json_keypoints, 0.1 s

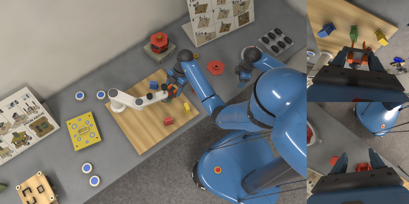R 341 -89 134, 0 0 -100, -75 66 0, 64. L 496 231 150, -7 34 -94, -98 -20 0, 62. Base. Camera 4 615 1400, 36 -19 -91, -57 -82 -5
{"right": {"points": [340.7, -89.0, 253.9, 372.2, -116.7, 133.9, 309.5, -60.8, 134.0]}, "left": {"points": [504.7, 189.5, 262.4, 456.0, 222.8, 150.2, 536.2, 238.8, 150.0]}, "base": [0.0, 0.0, 0.000]}

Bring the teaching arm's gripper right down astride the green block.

{"right": {"points": [340.9, -88.7, 253.9, 372.4, -116.3, 133.9, 309.6, -60.5, 134.0]}, "left": {"points": [520.1, 196.0, 262.5, 472.2, 222.3, 149.7, 539.5, 247.3, 149.9]}, "base": [0.1, 0.1, 0.000]}
